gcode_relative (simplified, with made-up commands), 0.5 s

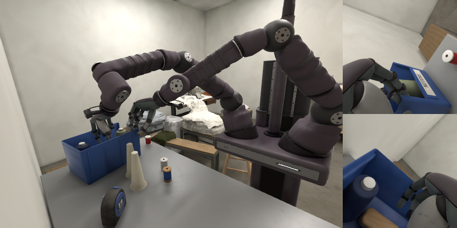R 688 -392 86, -6 -8 -100, 17 -98 7, 31, tips 15 9 140, 15 75 140, 7 35 80, -9 32 70, -23 32 63. L 573 -338 118, 54 -12 -83, -5 98 -17, 16, tips 15 -25 140, 24 -54 141, 7 -57 140, -9 -32 70, -23 -32 63. Camera 886 210 346, -66 -71 -26, -72 69 -5

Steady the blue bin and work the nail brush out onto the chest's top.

T1 G91 G1 X-0.2 Y0.2 Z-31.2 A0.0 B0.0 C0.0 S31.3
T2 G91 G1 X0.0 Y0.0 Z0.0 A0.0 B0.0 C0.0 S1.4
T2 M100 (thumb) 0.1 -6.3 0.1
T2 M100 (index) 0.2 1.0 -0.6
T2 M100 (middle) 0.0 8.1 0.1
